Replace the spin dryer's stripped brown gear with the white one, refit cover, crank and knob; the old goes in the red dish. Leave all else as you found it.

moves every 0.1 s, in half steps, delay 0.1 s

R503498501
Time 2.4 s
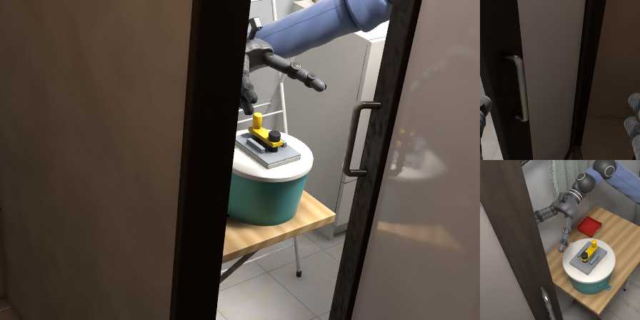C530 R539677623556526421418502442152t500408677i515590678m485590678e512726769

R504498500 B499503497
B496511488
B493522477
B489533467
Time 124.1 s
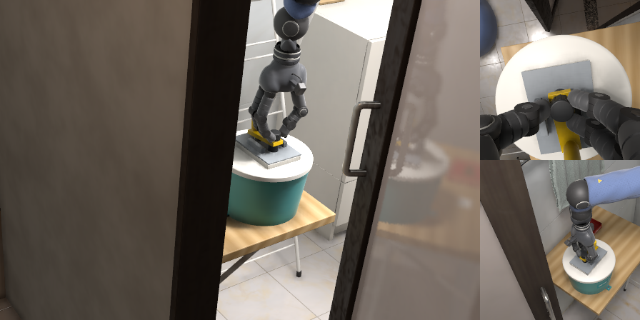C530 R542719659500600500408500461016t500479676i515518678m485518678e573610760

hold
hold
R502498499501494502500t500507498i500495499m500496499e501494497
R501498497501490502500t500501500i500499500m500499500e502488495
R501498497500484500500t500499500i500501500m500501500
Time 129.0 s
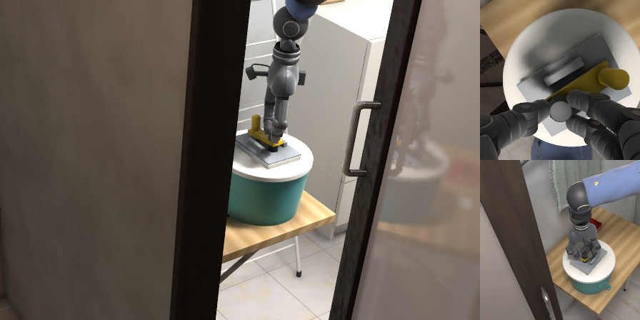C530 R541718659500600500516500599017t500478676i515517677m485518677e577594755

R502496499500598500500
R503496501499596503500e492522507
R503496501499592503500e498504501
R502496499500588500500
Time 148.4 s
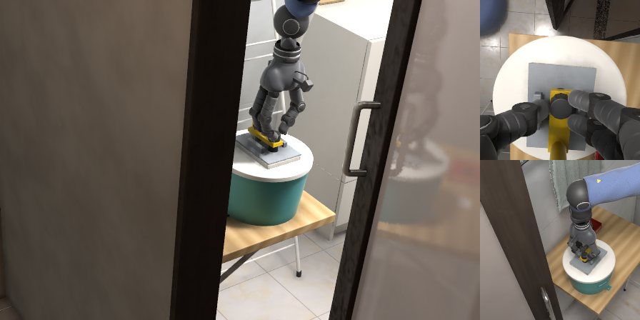C530 R542717659500600500420500439019t500477676i515519677m485520677e575601758

R507432502493500511500t500482501i500520501m500519501e520468531
R512428508487500522500t500486501i500517501e528480569
R518432513478500534500e534496598
R521438511474500540500m500504500e537504606
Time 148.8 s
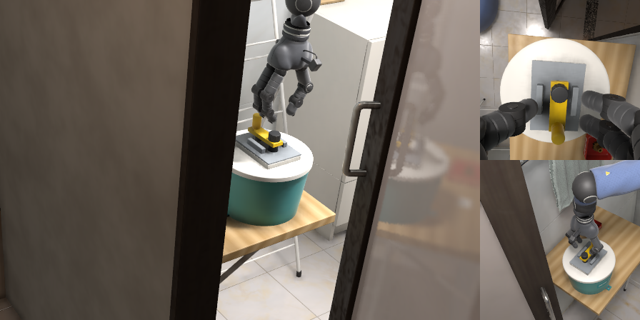C530 R543703660491599495421489440053t500461676i515536678m485537678e581592766

R521442509474500540500t500499500i500502500e531524601
R520444508475500537500e529536594
R518450508477500534500e530534585
R515458505481498529500e527526567
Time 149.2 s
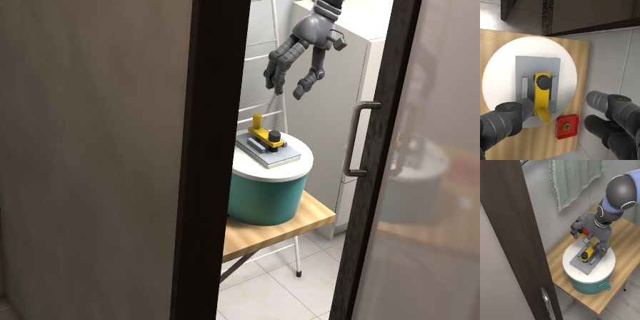C530 R546690662462589476429455445059t500459676i515540678m485540678e589595787

R514468503487498522500e520520548
R509484501492500512500
R504494499
hold
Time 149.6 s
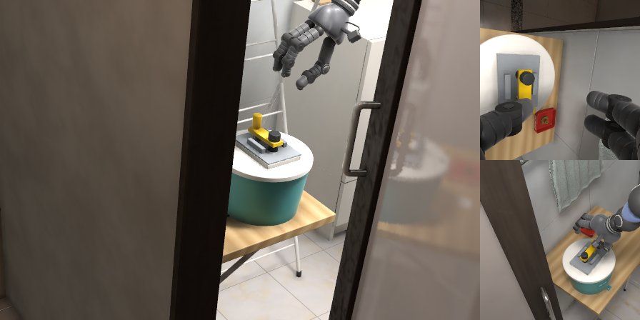C530 R548683663448579467438439451059t500458676i515540678m485540678e593598797

hold
hold
hold
hold
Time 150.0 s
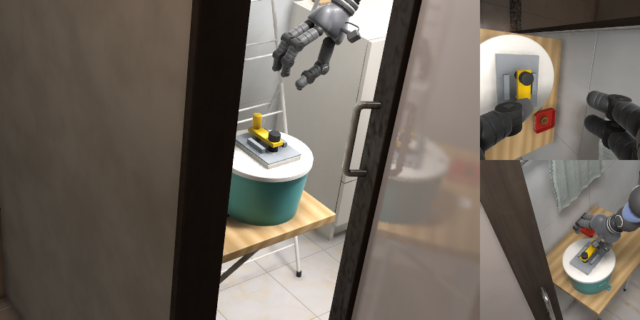C530 R548684663448579467438439451059t500458676i515540678m485540678e593598797

R504498500
hold
hold
hold
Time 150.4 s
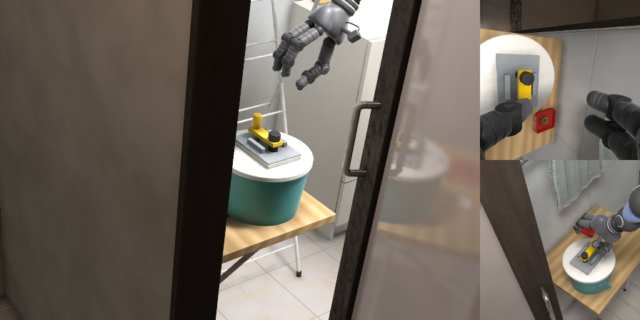C530 R548684663448579467438439451059t500458676i515540678m485540678e593599798

hold
hold
hold
hold
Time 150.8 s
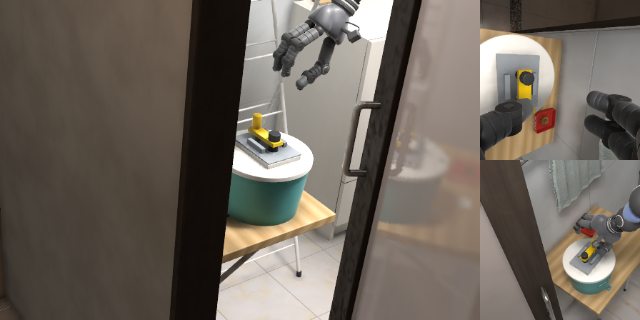C530 R548684663448579467438439451059t500458676i515540678m485540678e593599798

done
